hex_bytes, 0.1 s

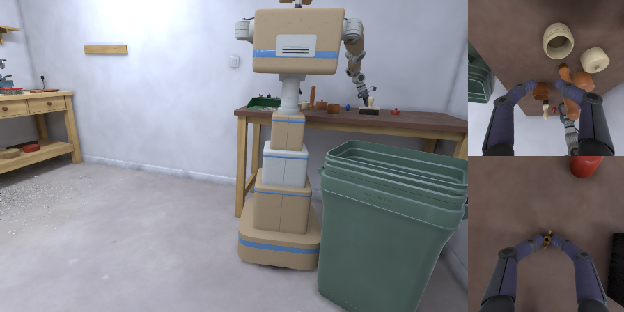R 969 239 1821, 44 89 -10, -21 0 -98, 11, tips 0 -12 146, 0 15 147. L 461 125 1813, 48 87 -11, 22 0 98, 31, tips 0 24 146, 0 -24 147. Base. Camera 1116, 1 32 95, 100 -2 0

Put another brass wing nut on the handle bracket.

800800800800800800FFF80083B7EA8007B17DD800800800800800800C16800800800800800800800800800
